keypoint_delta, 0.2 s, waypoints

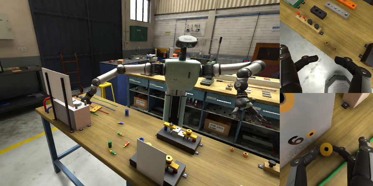R -556 633 1204, -57 81 -13, -26 -3 97, 29, tips 0 -24 144, 23 89 140, 0 22 146, -23 87 141. L 661 465 774, -4 82 -56, -100 0 8, 39, tips 0 30 129, 23 -101 131, 0 -28 131, -23 -103 129. Base. Camera 655, 1 35 94, 100 -2 0

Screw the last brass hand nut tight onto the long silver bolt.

R501487499496499515504500486t500520493i500495503m500471487r500498501 L500500500496500500505500500t500501500i500497497m500500500r500500500 B500500500
